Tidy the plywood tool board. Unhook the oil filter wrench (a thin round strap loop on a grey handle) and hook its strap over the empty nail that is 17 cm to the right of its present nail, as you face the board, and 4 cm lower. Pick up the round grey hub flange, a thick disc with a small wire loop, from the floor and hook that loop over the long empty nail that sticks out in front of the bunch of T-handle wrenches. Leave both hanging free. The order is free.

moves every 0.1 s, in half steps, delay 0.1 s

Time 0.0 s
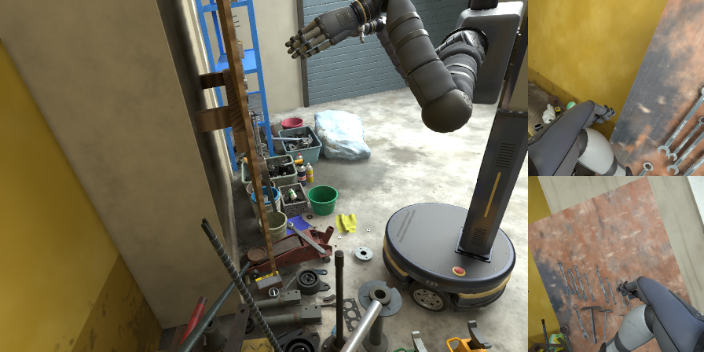C532 R587558613456534417414458529096t515488623i521606624m504606625r487607622l472604602e668618621 L521534463431554548563511577096t515512623i521394624m504394625r487393622l472396602e590570408

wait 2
Li501500500r500511501l500502501
Li502500500m501500500r500542494l502524507
Li502500500m502500500r502563467l506554496
R500500500 Lr503549448l507560468
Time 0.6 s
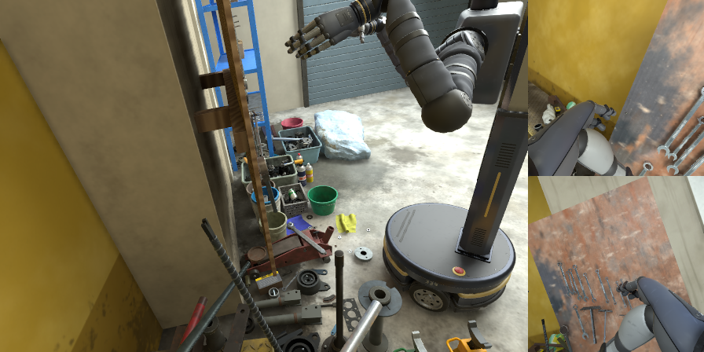C532 R587558613455534417414458529096t515488623i521606624m504606625r487607622l472604602e668618621 L521534463431554548563511577096t515512623i523395624m505394625r487425619l473412608e590570408

Ll505537455
Ll501510466
hold
Lt500499500i500502501m500501500r500500495l500499494
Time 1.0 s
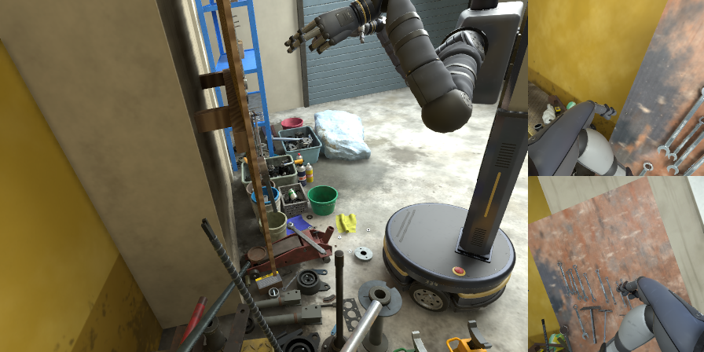C532 R587558613456534417414458529096t515488623i521606624m504606625r487607622l472604602e668618621 L521534463431554548563511577096t515512623i523394624m506394625r490460571l478462564e590570408

L500504500496502501500t500491501i500512501m500509500
L499512502490504502500t500488501i500514501m500512500
L499522502484508504500t500485501i501511500m500512500
L496530501477514506500t500487500i501510499m500512500
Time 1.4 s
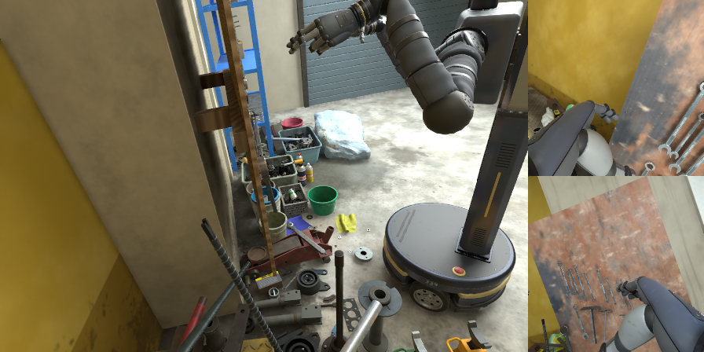C532 R587558613456534417414458529096t515488623i521606624m504606625r487607622l472604602e668618621 L521536463431555547564516575081t515502624i523408626m506404625r490460566l479461560e591571407

L494538501471516507500t500487500i500511500m500512500
L494542501469518508500t500486500i500512500m500512500
L495544503468518506500t500488500i500512500m500512500
L495542503467518506500t500492500i500505500m500510500
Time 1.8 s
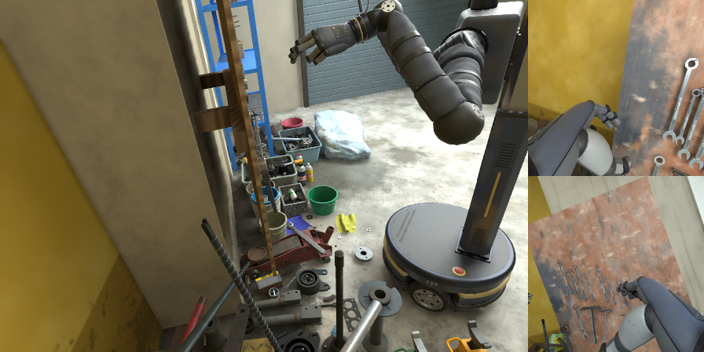C532 R587558613456534417414458529096t515488623i521606624m504606625r487607622l472604602e668618621 L520545464434562543571534561050t515485624i524421625m506419625r490460566l479461560e597578405

L495544503467518508500t500498500i500504500m500505500e539522490
L495544503467518508500t500502500i500501500m501500500e541520490
L497544503469518508500t500494499i500505499m500503499r500499499l500500499
L495544503469518508500t500498500i500501500m500502500r500499500l501500500e531530499
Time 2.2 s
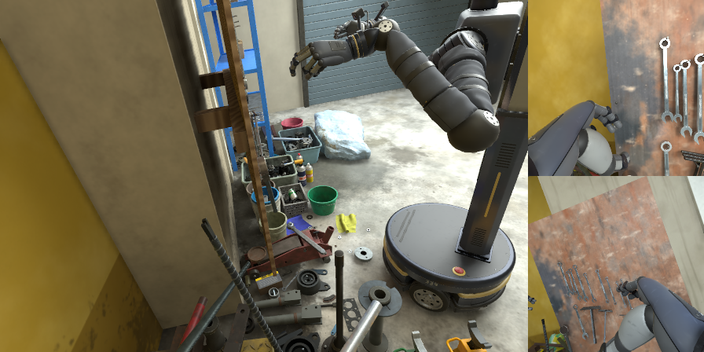C532 R587558613456534417414458529096t515488623i521606624m504606625r487607622l472604602e668618622 L518554464436568535576551541040t515481624i524427625m506426625r490460566l479461560e604582404

L495544503467518508500t500493499i500503500m500504499r500500499l500500499e527532501
L495544503467518508500t500501500i500499500m500500501r500500501l500500501
L495544503467518506500i500499500m500499500e525522502
L497544503468518506500e522526505
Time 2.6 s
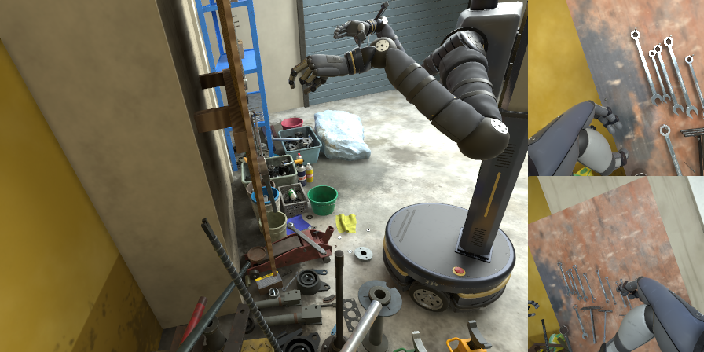C532 R586558613456534417414458529096t515488623i521606624m504606625r487607622l472604602e668618622 L517564464436572527577562517033t515477624i524429625m506428625r490460566l479461560e611588403

L495544503469518508500
L495546503467518508500
L495546503467518508500l500500499e523518502
L497544503469518508500e518516506
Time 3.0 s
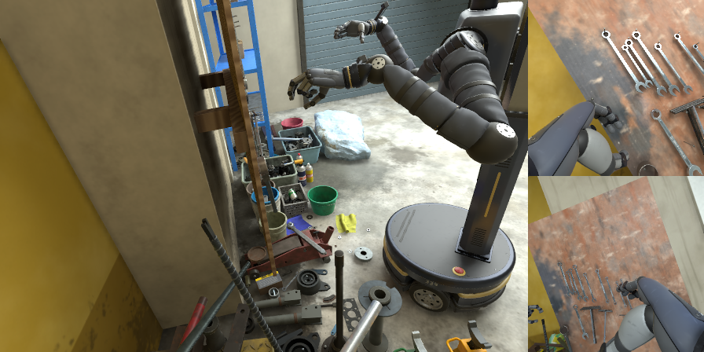C532 R586558613456534417414458529096t515488623i521606624m504606625r487607622l472604602e668618622 L516574465435574517574567491036t515478624i524428625m506427625r490460567l479461560e616591403

L495544503468518506500e517514502
L495546505467518506500e515508500
L495544503467518508500e514504499
L497546503469518508500e515504500
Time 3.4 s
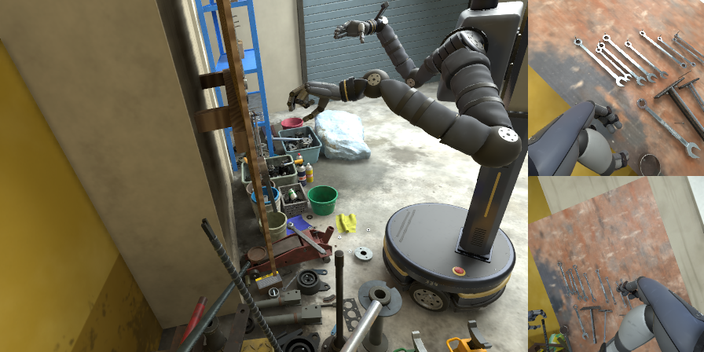C532 R587558613456534417414458529096t515488623i521606624m504606625r487607622l472604602e668618622 L515584465432573508567566465036t515478624i524428625m506427625r490460567l478461559e619595404

L497546503468518506500e510502500
L495544503467518506500e506504500
L495546503467518508500e506500499
L497546503467518508500e504500501
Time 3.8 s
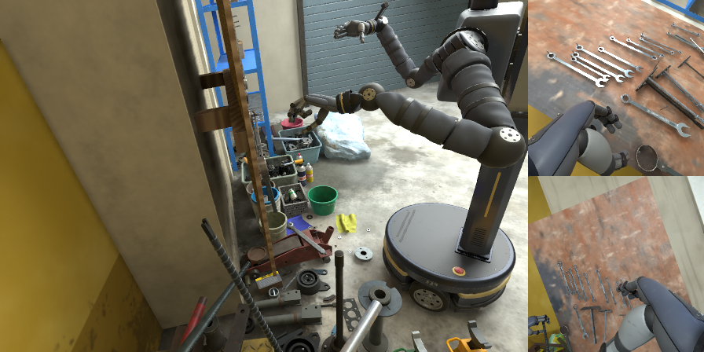C532 R587558613456534417414458529096t515488623i521606624m504606625r487607622l472604602e668618622 L514593466429571500557558442036t515478624i524428625m506427625r490460567l478461559e622595404

L497548503467518506500e503494497
L497546503468518506500e500494498
L495546503469518508500e498500500
L495546503467518508500e496500501
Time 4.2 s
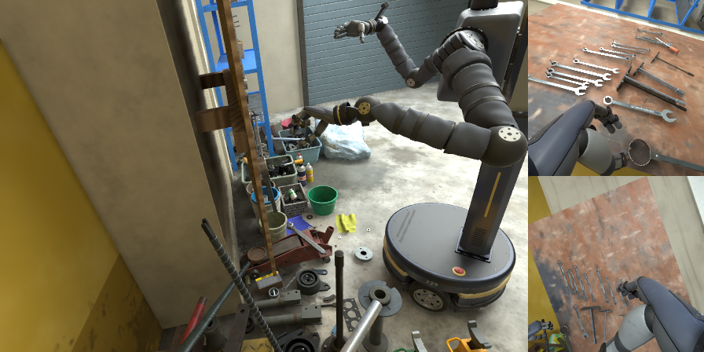C532 R587558613456534417414458529096t515488623i521606624m504606625r487607622l472604602e668618621 L513603466425566493545544423036t515478624i524428625m506427625r490460567l478461559e622595404

L495546503467518506500e493494498
L494546501467518506500e491490496
L490546500467518508500e485488498
L484546500467518508500e477486498
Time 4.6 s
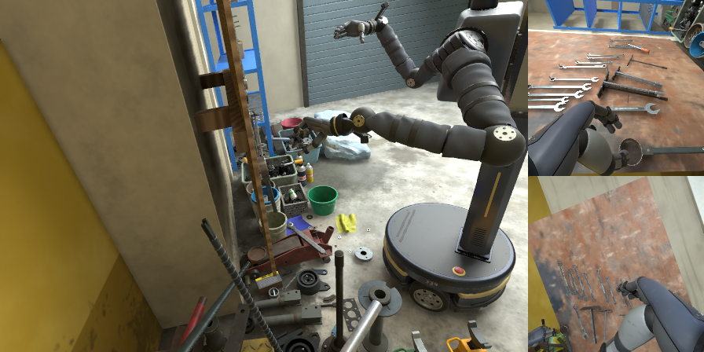C532 R587558613456534417414458529096t515488623i521606624m504606625r487607622l472604602e668618621 L511613466420559488532525409036t515478624i524428625m506427625r490460567l478461559e621594404

L470544497468518506500e464474495
L457540494472516505500e450464496
L457532494479512505500e453472501
L468524496484508504500e466482502
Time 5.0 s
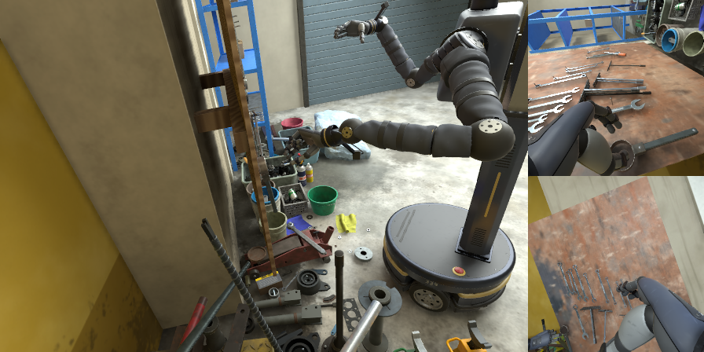C532 R587558613455534417414458529096t515488623i521606624m504606625r487607622l472604602e668618622 L504622466416552486520506402036t515478624i524428625m506427625r490460567l478461559e614589403

L483512496490506502500e480492503
L493502498e492494500
hold
hold
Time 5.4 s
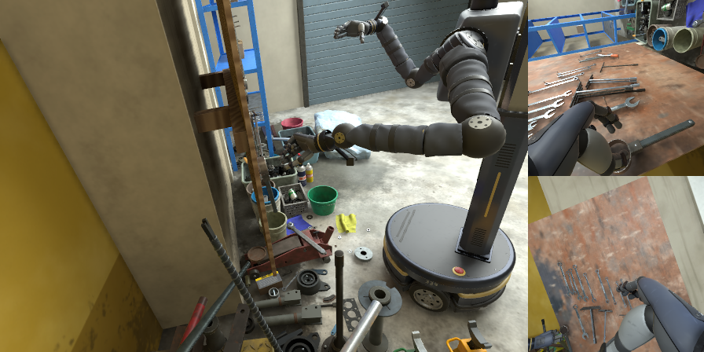C532 R587558613456534417414458529096t515488623i521606624m504606625r487607622l472604602e668618622 L500624465414550486516500401036t515478624i524428625m506427625r490460567l478461559e609586403

L498502500
L485510500
L470518497
L455528493500498498500
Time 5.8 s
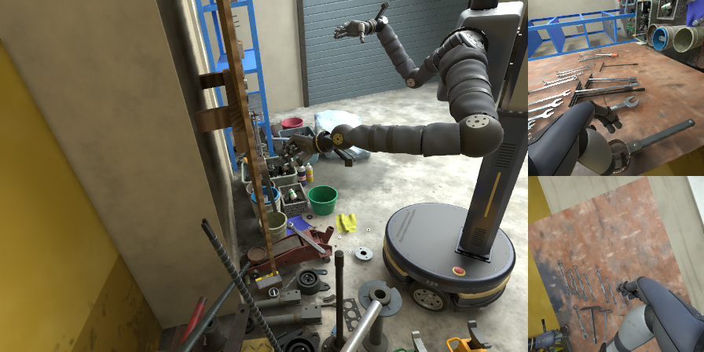C532 R587558613456534417414458529096t515488623i521606624m504606625r487607622l472604602e668618622 L498625465414550486516500401036t515478624i524428625m506427625r490460567l478461559e607586404

L446534491
L451530494
L464522495
L474516494
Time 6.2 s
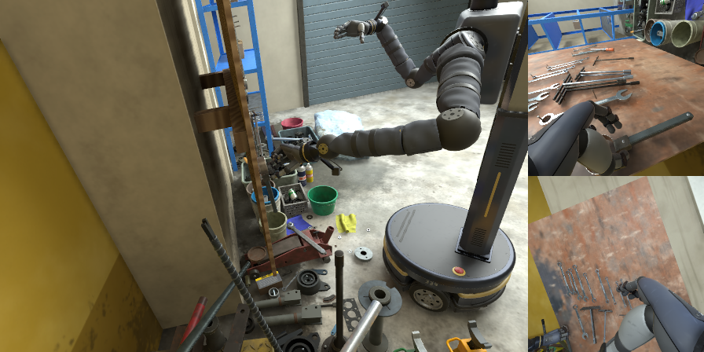C532 R586558613455534417414458529096t515488623i521606624m504606625r487607622l472604602e668618622 L488632463415550485517500401036t515478624i524428625m506427625r490460567l478461559e597582406

L480512495
L487506497
hold
hold
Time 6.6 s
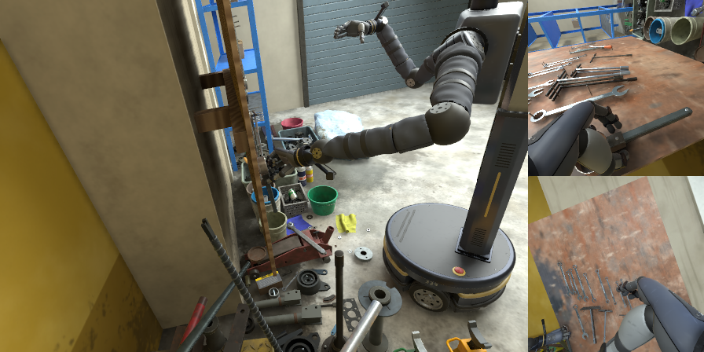C532 R586558613456534417414458529096t515488623i521606624m504606625r487607622l472604602e668618622 L484634462415550485517500401036t515478624i524428625m506427625r490460567l478461559e592578408

hold
hold
Lt500497500i500504500m500504500
Lt500496500
Li500504500m500504500
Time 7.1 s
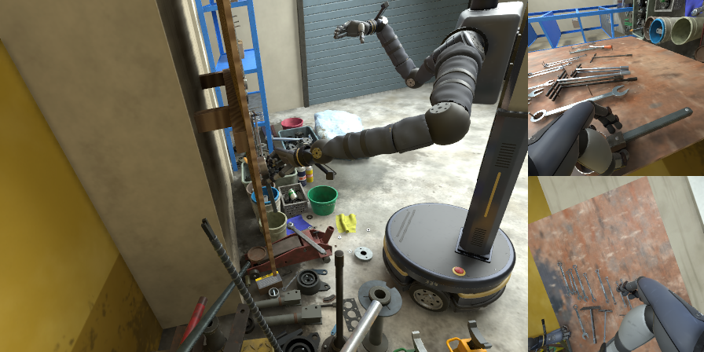C532 R586558613456534417414458529096t515488623i521606624m504606625r487607622l472604602e668618622 L484634462415550485517500401032t515477624i524430625m506430625r490460567l478461559e592578408

Lt500497500i500504500m500504500
Lt500497500i500504500m500504500
Lt500497500i500505500m500504500
Lt500497500i500505500m500504500
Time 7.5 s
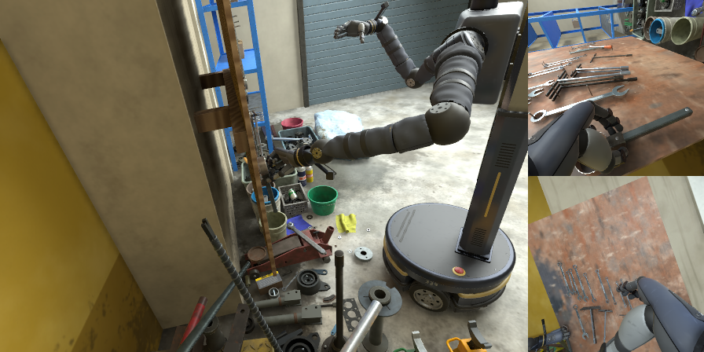C532 R587558613456534417414458529096t515488623i521606624m504606625r487607622l472604602e668618622 L484634462415550485517500401023t515473624i524435625m506435625r490460567l478461559e592578408

Lt500497500i500505500m500504500
Lt500497500i500505500m500504500
Lt500501500i499500500m500505500
Lt500497499i499502499m500501499
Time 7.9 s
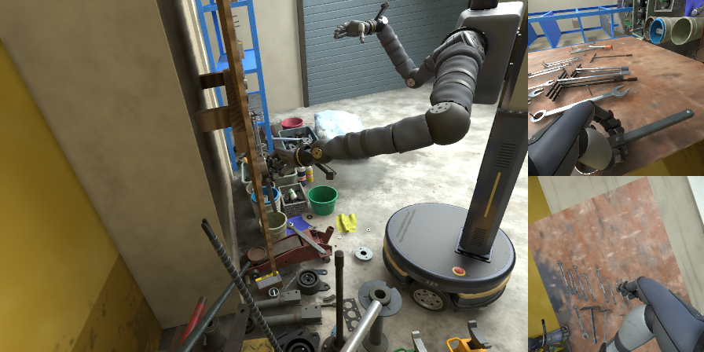C532 R587558613456534417414458529096t515488623i521606624m504606625r487607622l472604602e668618622 L484634462415550485517500401018t515472624i524439626m506439625r490460567l478461559e592578408

Lt501490497i499505498m500502498r500500498l501499499
Lt501483495i499508497m500505497r500500497l501500497
Lt501482495i499508497m500507497r500500497l501500497
L502498500r500500497
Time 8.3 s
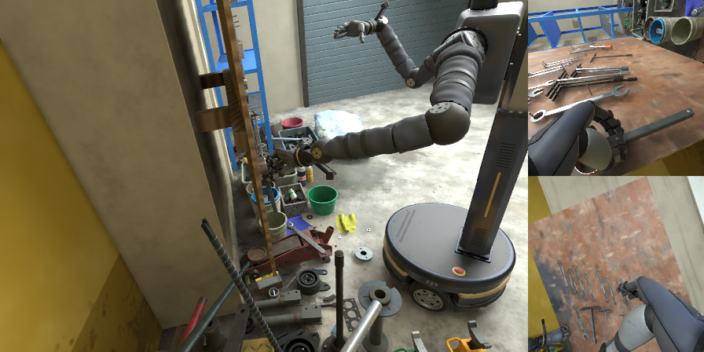C532 R586558613456534417414458529096t515488623i521606624m504606625r487607622l472604602e668618622 L484634462415550485517500401015t515470624i524440625m506439625r490460564l479461557e592578408

L506484500500500502500r500500497l501500498
L515470502t502484495i499509497r500500497l500500498
L541472508r500500497l500500498
L566482516r500500497l500500498
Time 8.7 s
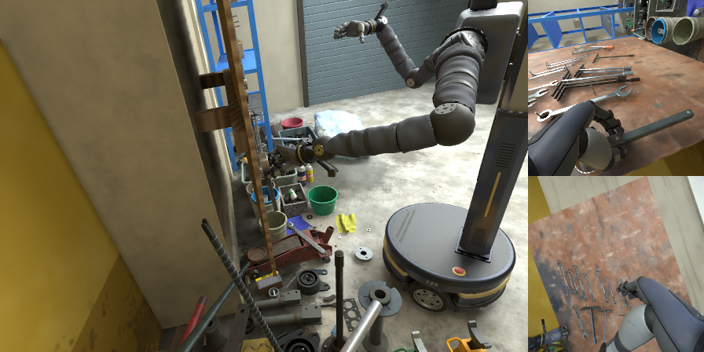C532 R586558613456534417414458529096t515488623i521606624m504606625r487607622l472604602e668618622 L486630463414550486517500401015t516470624i524440625m507439625r491460561l479461555e594579407

L563494538
L543504565r500499498l500499498
L512514590
L490520601
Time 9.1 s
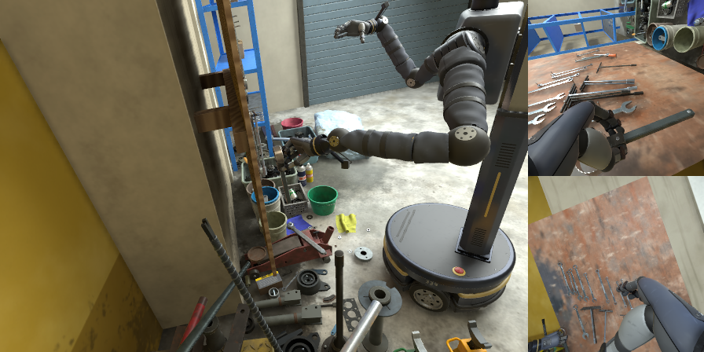C532 R587558613456534417414458529096t515488623i521606624m504606625r487607622l472604602e668618622 L498630473414550485517500401015t516470624i524440625m507439625r491459558l479460552e605593407

L481520606r499499499l500499499
L483520603e462576580
L485518595e468566578
L488516583r500499499l500499500
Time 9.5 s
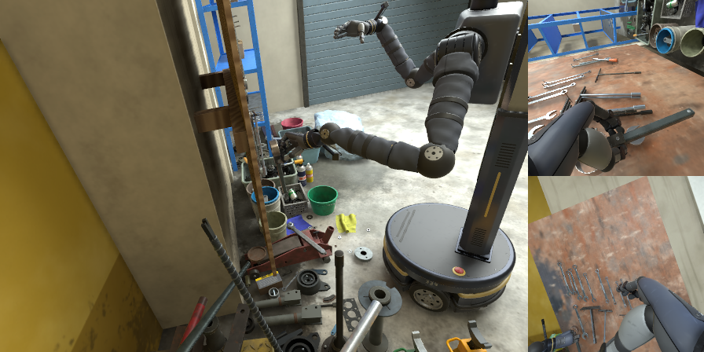C532 R586558613456534417414458529096t515488623i521606624m504606625r487607622l472604602e668618622 L494635495415550485517500402015t516470624i524440625m507439625r490458557l478459551e597611422

L491512562
L494506541
L499504519
hold
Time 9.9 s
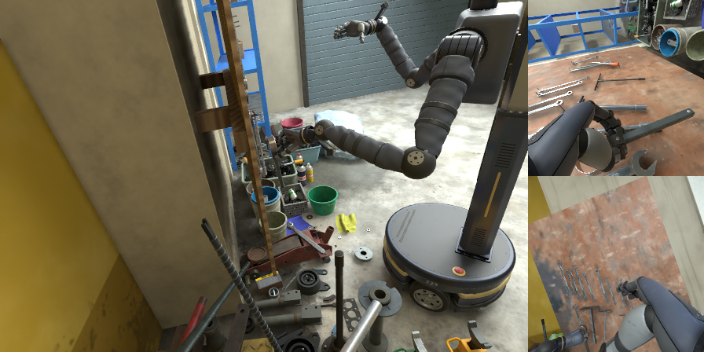C532 R586558614456534417414458529096t515488623i521606624m504606625r487607622l472604602e668618622 L492637507415550485517500401015t516470624i524440625m507439625r490458556l478458551e593619434

hold
L500498500
L498498500
L485500498
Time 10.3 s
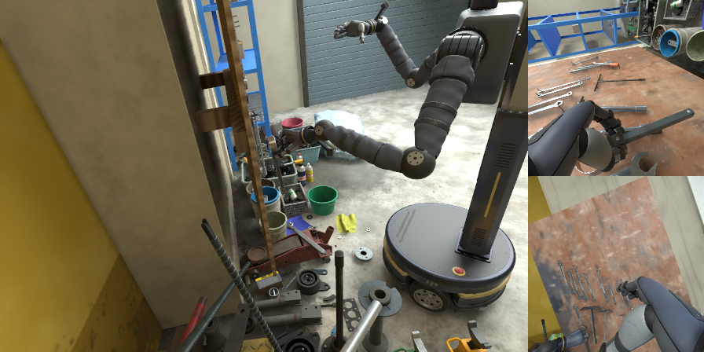C532 R586558613456534417414458529096t515488623i521606624m504606625r487607622l472604602e668618622 L492637507414550485517500401015t516470624i524440625m507439625r490458556l478458551e592619435

L469502493
L456504490
L454504491
L465510492
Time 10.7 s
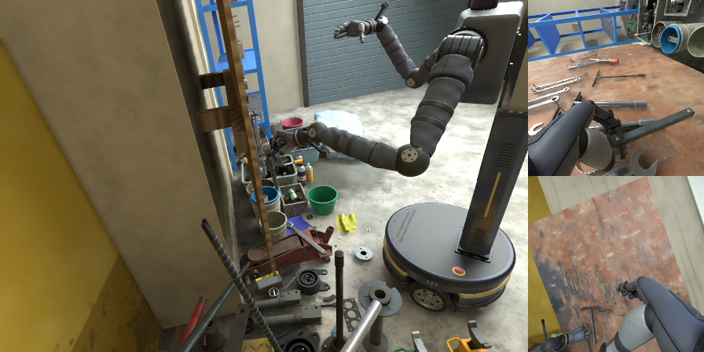C532 R586558613456534417414458529096t515488623i521606624m504606625r487607622l472604602e668618622 L485638506415550485517500401015t516470624i524440625m507439625r490458556l478458551e589617436

L478516495
L489520499
L496516501
L502510501
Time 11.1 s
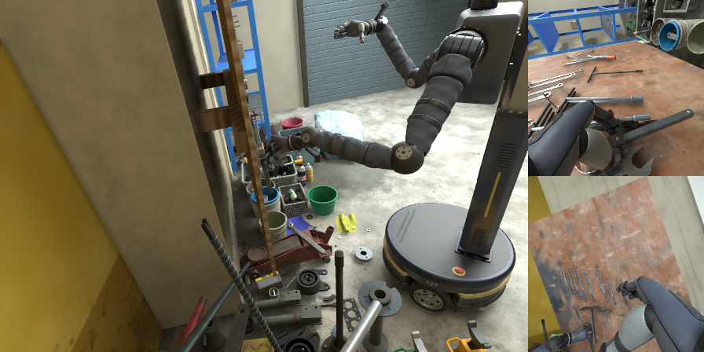C532 R586558613456534417414458529096t515488623i521606624m504606625r487607622l472604602e668618622 L480642505415550485517500401015t516470624i524440625m507439625r490458556l478458551e585616437

hold
L502500500
hold
L500502500t501488497i498507498m499505498
Lt500496499i499502499m500502499
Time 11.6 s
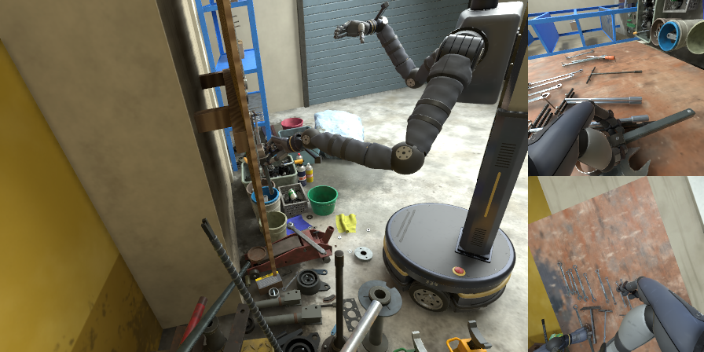C532 R587558613456534417414458529096t515488623i521606624m504606625r487607622l472604602e668618622 L480643505414550485517500401015t516470624i524440625m507439625r490458556l478458551e586616438

Lt500501500i500499500m500499500
Lt500502500i501498500m500498500
Lt501503500i501497500m500497500
Lt501503500i500497500m500497500
Lt500502500m500497500
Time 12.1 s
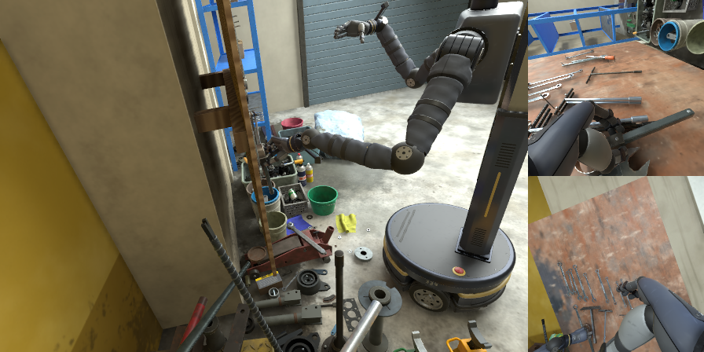C532 R587558613456534417414458529096t515488623i521606624m504606625r487607622l472604602e668618622 L480643505414550485517500401021t516473624i525437625m507437625r490458556l478458551e586616438

Lt500499500i500498500m500497500r500500501
L502498500t500499500
L513498503
L528498505
L548492509i500498500r500501502l500501501
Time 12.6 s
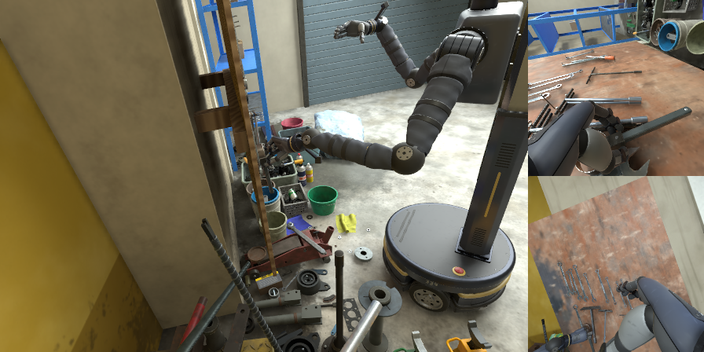C532 R586558613456534417414458529096t515488623i521606624m504606625r487607622l472604602e668618622 L481643505414550485517500401024t516473624i525435625m507433625r490458557l478458551e586616438

L560484510t499501500i499498500m500499500r500502504l501503503
L563476511r500502507l501503504
L556470511l501501505
L541474506r500500504l500500504
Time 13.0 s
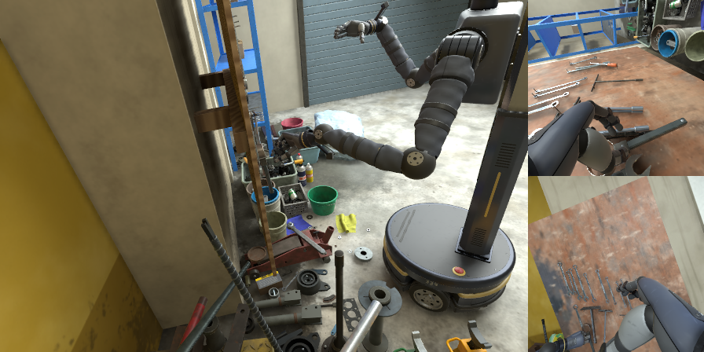C532 R587558613456534417414458529096t515488623i521606624m504606625r487607622l472604602e668618622 L493640507414550486517500401026t515474624i524433625m507432625r490460561l479461554e594620435

L526482504
L513492503r500500501l500500502
Lr500500501
hold
